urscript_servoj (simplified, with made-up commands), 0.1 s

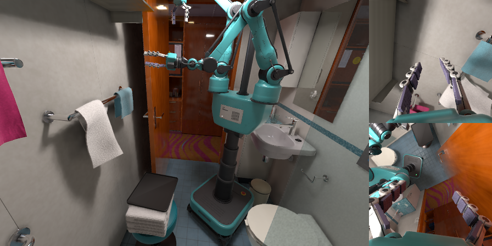R joints 51 -7 53 0 90 -51, 231 -427 1696, 0 0 -100, 0 -100 0, 116. L joints -43 31 145 -5 -5 -53, 560 -324 1462, 72 -69 8, -32 -43 -84, 51. Torso joints 461. Camera 1061 503 1479, -64 -65 -40, -72 69 3
right: servoj([0.8972, -0.1308, 0.9331, 0.0017, 1.5702, -0.8971])
right: rq_move(0)
left: servoj([-0.7571, 0.5444, 2.5223, -0.0809, -0.0800, -0.9268])
left: rq_move(144)
set_torso([0.461])

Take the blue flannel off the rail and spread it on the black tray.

right: servoj([0.9007, -0.1270, 0.9225, 0.0000, 1.5712, -0.9002])
left: servoj([-0.7765, 0.7478, 2.5814, -0.0211, -0.3088, -1.1788])
left: rq_move(143)
